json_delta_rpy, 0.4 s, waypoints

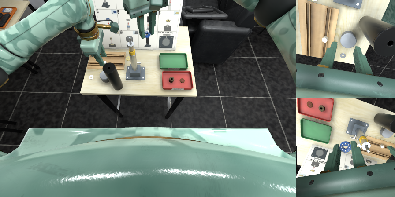R 480 5 1036, -1 -1 -100, -47 88 -1, 24. L 473 194 912, 0 1 -100, -100 1 0, 37. Base. Head 0 69. Camera 133 0 1320, 36 0 -93, 0 -100 0

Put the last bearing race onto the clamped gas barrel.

{"right": {"position": {"x": 5.1, "y": 59.4, "z": -4.8}, "rotation": {"roll": 0.4, "pitch": -0.4, "yaw": 0.0}, "grip": 0.17}, "left": {"position": {"x": -6.6, "y": 68.7, "z": -69.7}, "rotation": {"roll": 0.3, "pitch": 0.0, "yaw": 0.0}}, "base": {"forward": -0.2, "left": 0.2, "turn_left": 0.0}}
